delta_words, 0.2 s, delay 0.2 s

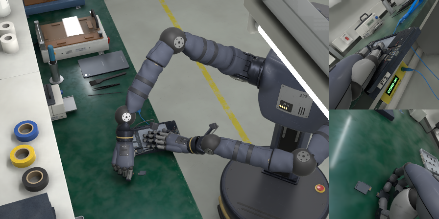R -133 1411 1070, -1 100 -4, -4 -4 -100, 6, tips 18 32 106, 18 61 108, 6 45 63, -10 43 56, -22 42 50. L 4 1446 1212, -37 92 15, 84 40 -37, 30, tips 55 -104 74, 27 -143 97, 4 -153 102, -18 -145 98, -40 -123 85. Camera 2207, 0 71 71, 100 1 0

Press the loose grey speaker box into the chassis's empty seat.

R left 1 down 3 tipright 1 close 3t500501500i500499500m500499500r500499500l500500500 L right 2 down 14 near 3 tipnear 1 tipright 4 close 15t500499500i500502503m500523519r501501501l500501501
